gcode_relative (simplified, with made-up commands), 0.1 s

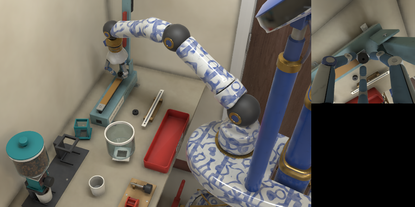R 669 -116 896, 3 -13 -99, -80 -59 6, 36, tips 0 -26 146, 23 13 146, -22 13 147. Base. Camera -165 931 2022, 37 -60 -71, -85 -52 -1

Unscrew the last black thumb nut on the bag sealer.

G91 G1 X-0.1 Y-0.6 Z-1.1 A0.1 B0.2 C-0.3 S36.1
